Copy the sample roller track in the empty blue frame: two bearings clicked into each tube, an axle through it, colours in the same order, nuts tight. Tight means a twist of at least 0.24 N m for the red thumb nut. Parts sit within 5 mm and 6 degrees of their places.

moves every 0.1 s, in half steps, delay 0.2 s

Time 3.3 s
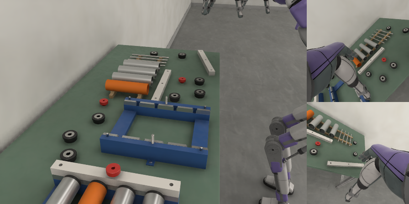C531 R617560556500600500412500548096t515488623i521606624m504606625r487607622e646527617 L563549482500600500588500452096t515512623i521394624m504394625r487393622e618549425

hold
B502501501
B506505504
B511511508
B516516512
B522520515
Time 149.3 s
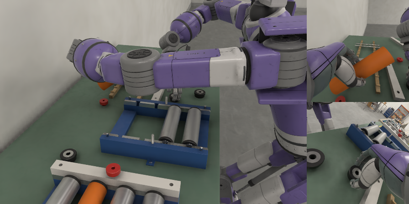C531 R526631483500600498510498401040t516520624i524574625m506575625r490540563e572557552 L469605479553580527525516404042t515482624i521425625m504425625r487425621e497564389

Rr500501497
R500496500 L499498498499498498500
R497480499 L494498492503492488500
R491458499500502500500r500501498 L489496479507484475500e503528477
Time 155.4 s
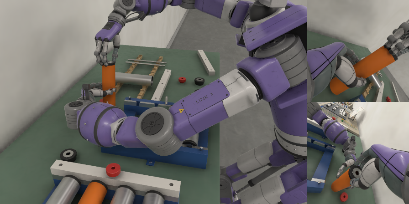C531 R463588467494598482451481415039t516520624i524573626m506575625r490543556e540542532 L461614461567515573575492434042t516482624i521426625m504425625r488425621e508595371

Rt501512498i499494499m500494499
Rt500499500i500501500m500501500 Lr500504499
Rt500499500i500501500m500501500
Rt500499500i500502500m500502500
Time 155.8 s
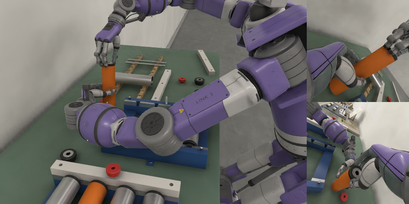C531 R463589467494598482451481415040t516519624i524574626m506575625r490543556e540542532 L461615461566515573575492434042t516482624i521426625m504425625r488425621e509595371

Rt500499500i500502500m500502500
Rt500495500i500505500m500506500r500499501
Rt500493500i500506500m500508500r500498505
Rt499495500m500505500r500497506
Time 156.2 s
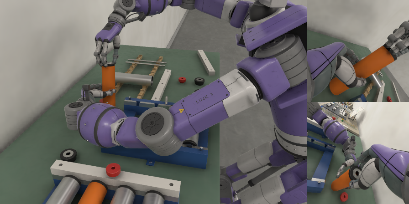C531 R463589467494598482451481415047t516516625i524577626m506579625r490543556e540542532 L461615461566515573575492434042t516482624i521426625m504425625r488426621e509595371

Rt499498500m501500500r500498506
R500498500t500501500m500497500r500499505
R502482504t500501500i499500500
R504464514m500499500 Lt500476495i500513498m500506499
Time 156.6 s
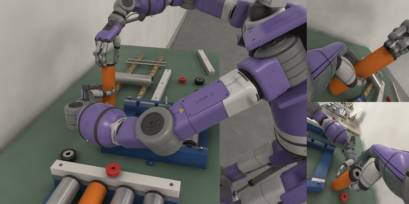C531 R463589467494598482451481415056t515511625i524582626m506582625r490540564e540542532 L461615461566515573575492434042t516482624i521426625m504425625r488426621e508595371

R509462542
R514468570r500500501e533492527 L500496500
R518476588e539494531 L500480500
R518484590 L500460500
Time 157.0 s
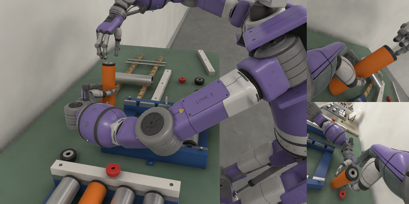C531 R464582473494598482451481415055t515512625i523582626m506581625r490540565e542540534 L461615461566515573575492434042t515482624i521425625m503425625r487425621e508595371

R516488578 L500434500
R512492560 L501416502
R508496534 L500408500
L502406499e485456476
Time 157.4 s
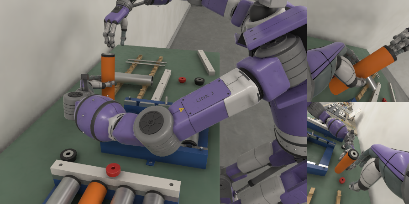C531 R468579491493598482451481415054t515512625i523581626m506581625r490540566e551540540 L461604461566515573575492434042t515482624i521425625m503425625r487425621e507592367

L502420499
L499436498
L500466500
hold
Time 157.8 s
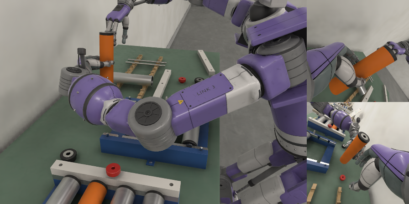C531 R469579493494598482451481415054t515512625i523581626m506581625r490540566e552540541 L461586461566515573575492434042t515482624i521425626m503425625r487425621e505584363

hold
hold
hold
B500503500
B499507500
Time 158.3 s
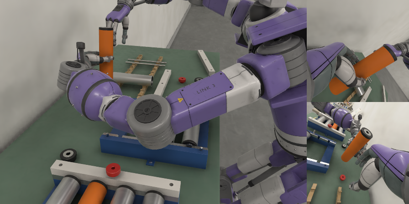C531 R469579494494598482451481415054t515512625i523581626m506581625r490540566e552540541 L461583461566515573575492434042t515482624i521425626m503425625r487425621e504582362

B499511500
B499514500
B499517500
B499520500
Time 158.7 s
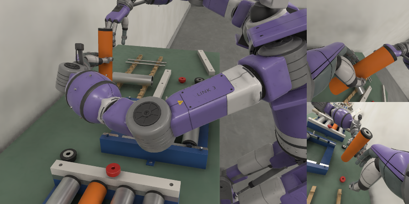C531 R468579489494598482451481415054t515512625i523581626m506581625r490540566e552540537 L460583457566515573575492434042t515482624i521425626m503425625r487425621e503582358

B499524500
B498526500
B498529500
B498531500
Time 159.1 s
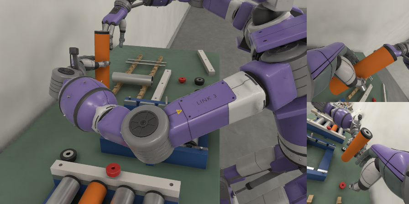C531 R467579479494598482451481415054t515512625i523581626m506581625r490540566e550540527 L459583447566515573575492434042t515482624i521425626m503425625r487425621e502582348

B498533500
B498534500
B498536500
B498537500
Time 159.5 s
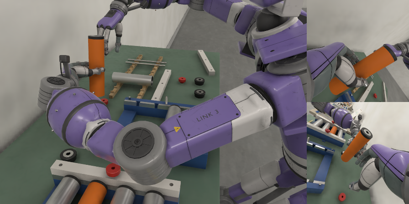C531 R465579467494598482451481415054t515512625i523581626m506581625r490540566e549540516 L457583434566515573575492434042t515482624i521425626m503425625r487425621e501582337

B497537500
B497538499
B498538499
B498538500
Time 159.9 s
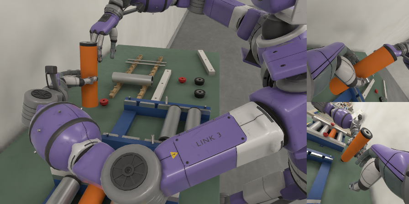C531 R463579449494598482451481415054t515512625i523581626m506581625r490540566e546540496 L455583416567515573575492434042t515482624i521425626m503425625r487425621e498582317

B497538500
B497537500
B498535500
B498534500
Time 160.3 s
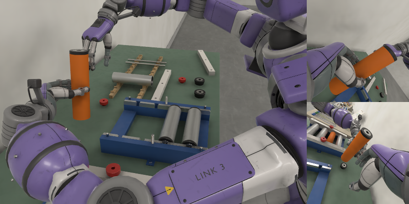C531 R461579434494598482450481415054t515512625i523581626m506581625r490540566e544540484 L453583402567515573574492434042t515482624i521425626m503425625r487425621e496582305

B498532500
R500500500 B498530500
B498528500
B499525500
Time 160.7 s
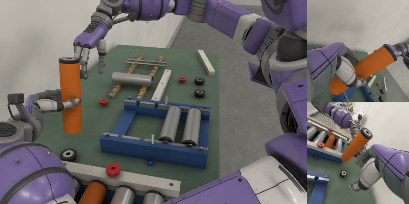C531 R458579418494598482450481415054t515512625i523581626m506581625r490540566e542540465 L451583385567515573575492434042t515482624i521425626m503425625r487425621e494582287

B499522500
B499519500
B499515500
B499512500
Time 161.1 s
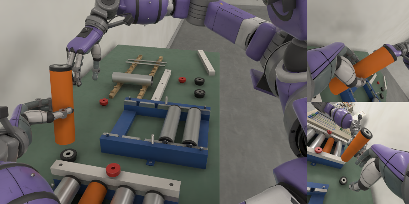C531 R457579408494598482450481415054t515512625i523581626m506581625r490540566e540540456 L449583375567515573575492434042t515482624i521425626m503425625r487425621e492582277

B499509500
B499506500
hold
hold
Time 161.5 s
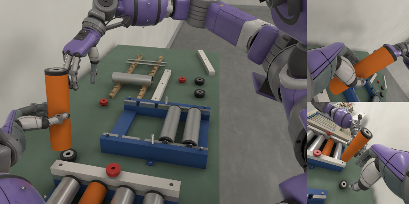C531 R457579404494598482450481415054t515512625i523581626m506581625r490540566e540540452 L449583372567515573575492434042t515482624i521425626m503425625r487425621e492582273

hold
hold
hold
R492526492504500498500t500498500i500502500m500502500 L501474493
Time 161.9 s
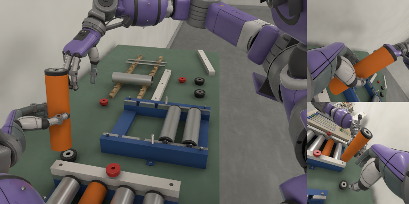C531 R457579404494598482450481415054t515512625i523581626m506581625r490540566e540540451 L449583372567515573575492434042t515482624i521425626m503425625r487425621e492582272

R480554484506500498500 L505448485
R470578476508500499500 L505428472
R466594471512500497500 L508426458
R465600469512500497500 L511470443
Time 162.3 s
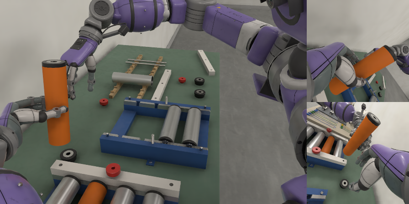C531 R453589401495599486450485415058t515511625i523583626m506583625r490540566e535544449 L449573368566515573575492434042t515482624i521425626m503425625r487425621e491578269

R465602469512500497500 L512522436e526508448
R467592473512500497500 L511558448
R471576478510500498500 L506566469
R478564483508500499500 L504560483
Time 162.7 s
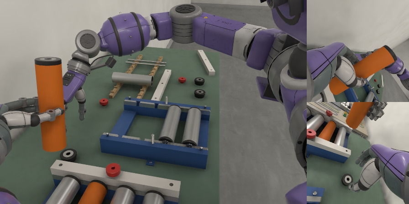C531 R445610395498600494450494414058t515510625i523583626m506583625r490540566e525551440 L452575356566515573575492434042t515482624i521425626m503425625r487425621e496579259

R484544487504500500500 L502542490
R492524492503500501500 L502524495
hold
R500500500
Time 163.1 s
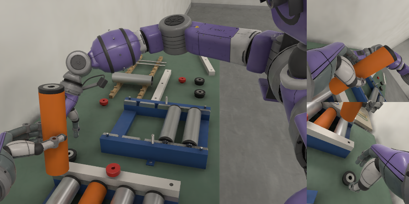C531 R442621392500600498450498413058t515510625i523583626m506583625r490540566e520555435 L452585353567515573575492434042t515482624i521425626m503425625r487425621e498583258

Lt500477495i501513497m500507498r500503500
hold
R500508500
R501518502
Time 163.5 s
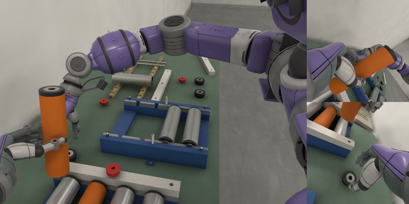C531 R442621392499600499450498413058t515510625i523583626m506583625r490540566e520556435 L452585353567515573575492434042t515482624i521426625m503425625r487425621e498584258

R500526500
R498530501
R498528501
R500526500t500503500i500498500m500497500
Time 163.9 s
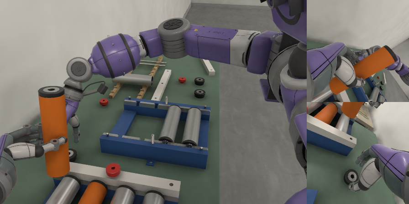C531 R441625392499600498450498413058t515510625i523583626m506583625r490540566e520558434 L452585353567515573575492434042t514482624i522426625m503425625r487425622e498584258

R500522500t500504500i500499500m500498500r500500499
R502516499t500510499i500495499m500495499r500501498
R502508499t500501500i500500499m500499500r500501500
Ri500499500r500500501 Lt502476495m501507498
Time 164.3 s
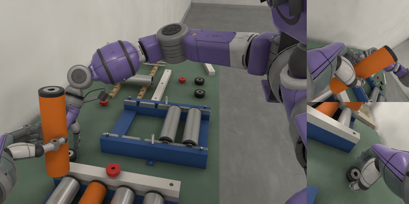C531 R441631392499600498450498413053t515513625i523582626m506581625r490540566e519561433 L452585353567515573575492434042t514482624i522426625m503425625r487425622e498584258

hold
hold
Rt500503500i500497500m500497500
Rt500505500i500495500m500495500
Rm500495500
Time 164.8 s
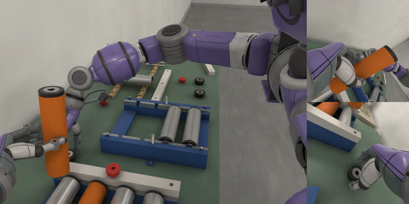C531 R441631392499600499450498413051t515514625i523580625m506580625r490540566e519562433 L452585353567515573575492434042t514482624i522426625m504425625r487425622e498584258

Rt500505500i500495500m500495500
Rt500499500i500495500m500500499 Lt503476494r500504499
Rt500500499i501500500m500499500
Rt500508498i500498499m500496499r500500499
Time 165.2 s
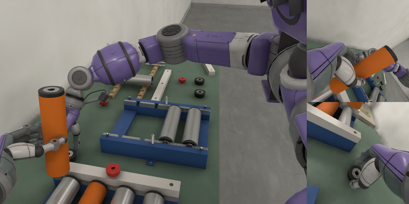C531 R441631392499600499450498413043t515517625i523575626m506576625r490540566e519562433 L452585353567515573575492434042t514482624i522426625m504425625r487425621e498584258

Rt501518497i499495499m500492498r500500497
Rt501522496i499491498m500490497
Rt501520496r500500497
R500500500i499490498m499489497r500500497
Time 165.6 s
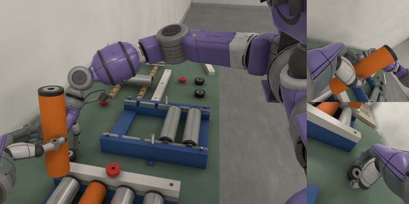C531 R441631392499600499450498413040t515520624i524575625m506575625r490540564e519562433 L452585353567515573575492434042t515482624i522426625m504425625r487425621e498584258

hold
Rr500500497
R500498500
R500482500r500501497
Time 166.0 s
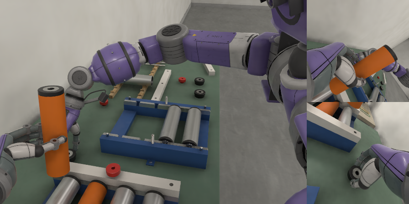C531 R441631392499600499450498413040t515520624i524574625m506575625r490540560e519562433 L452585353567515573575492434042t515482624i522426625m504425625r487425621e498584258

R500462500
R500438500
R500422500r500501498
R500414500
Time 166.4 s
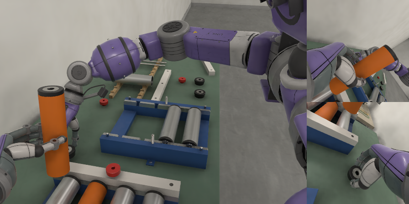C531 R441626392499600499450498413040t515520624i524574625m506575625r490541558e519559434 L452585353567515573575492434042t515482624i522426625m504425625r487425621e498584258

R500418500
R500426500
R500440500
R500468500
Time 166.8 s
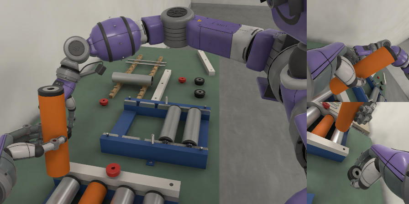C531 R441606392499600499450498413040t515520624i524574625m506575625r490542556e521548436 L452585353567515573574492434042t515482624i522426625m504425625r487425621e498584258

R500488500
hold
hold
hold
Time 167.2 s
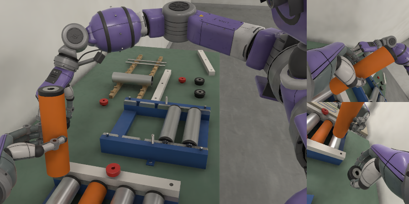C531 R441602392499600498450498413040t515520624i524574625m506575625r490542556e521546436 L452585353567515573574492434042t515482624i522426625m504425625r487425621e498584258

B500499500
B500497500
B500495500
B500493500
B499491500
R500500500 B499489500
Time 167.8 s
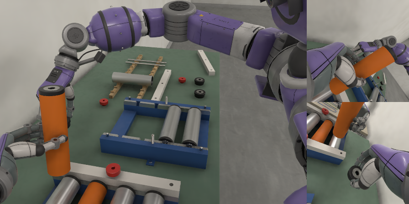C531 R442602393499600498450498413040t515520624i524574625m506575625r490542556e521546437 L453585354567515573575492434042t515482624i522426625m504425625r487425621e498584259

B499487500
B500486500
B499484500
B499482500
